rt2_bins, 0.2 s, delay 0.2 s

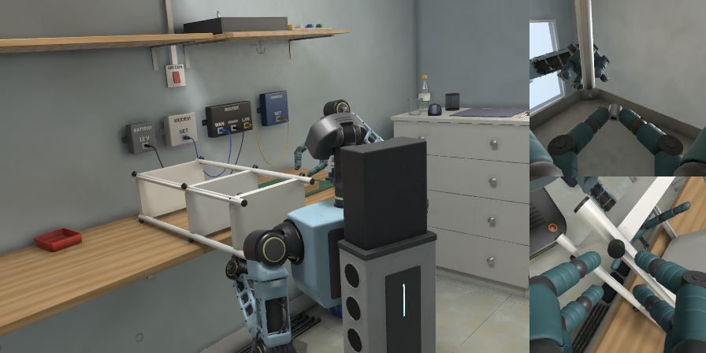R 324 -40 999, -12 66 -74, 49 69 54, 29, tips 18 -23 131, 19 23 131, -19 23 131, -19 -22 131. L 326 101 914, 9 -53 84, -19 82 54, 112, tips 19 92 115, 19 -92 115, -19 -16 133, -19 9 131. Base. Camera -997 732 1346, 88 -42 -23, -45 -89 -8

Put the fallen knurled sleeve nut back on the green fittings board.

0 128 128 128 128 128 128 188 128 128 128 128 128 128 128 128 128 128 128 128 126 113 133 156 121 117 0 128 128 128 128 128 128 128 128 128 128 128 128 128 128 128
